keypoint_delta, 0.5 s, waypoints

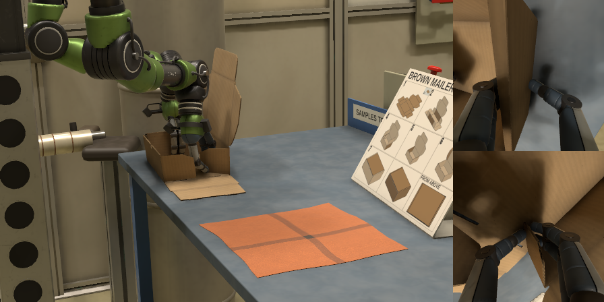R -71 511 1868, 24 94 26, 35 -33 88, 6, tips 0 -12 144, 12 11 146, -12 11 147. L -160 516 2057, 8 95 -30, -25 31 92, 6, tips 0 8 140, 12 -15 146, -12 -15 145. Base. Camera 536, -1 25 97, 100 4 0

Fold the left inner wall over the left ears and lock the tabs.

R498482498494505486506495514t500491501i500509500m500508500 L499501499502497495500501505t500487494i500517492m500517493 B500500500
